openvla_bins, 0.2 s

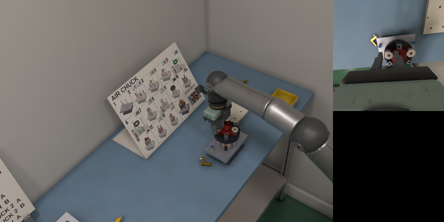R 192 62 1495, 9 71 70, 64 -58 51, 32. Base. Camera 1256, -9 -71 -70

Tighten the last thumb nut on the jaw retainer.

128 128 128 121 70 72 75 128 128 128
